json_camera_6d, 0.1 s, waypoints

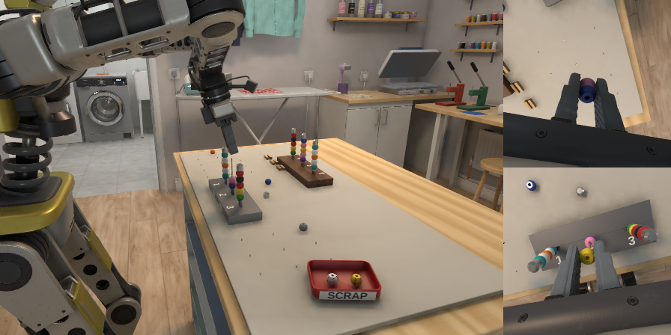R -48 -49 853, 25 89 38, 24 32 -92, 17. L -116 -158 1035, 0 94 33, -95 -10 29, 18. Base. Camera 1213, 0 -94 -33
{"right": {"position": [-0.048, -0.049, 0.853], "rotation": [0.937, -0.324, 0.133, 0.242, 0.322, -0.915], "gripper": 0.017}, "left": {"position": [-0.116, -0.158, 1.035], "rotation": [-0.306, 0.319, -0.897, -0.952, -0.102, 0.289], "gripper": 0.018}, "base": [0.000, 0.000, 0.000]}

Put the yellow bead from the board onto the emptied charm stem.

{"right": {"position": [-0.048, -0.047, 0.853], "rotation": [0.937, -0.324, 0.133, 0.241, 0.323, -0.915], "gripper": 0.000}, "left": {"position": [-0.116, -0.158, 1.036], "rotation": [-0.304, 0.321, -0.897, -0.953, -0.103, 0.286], "gripper": 0.000}, "base": [0.000, 0.000, 0.000]}
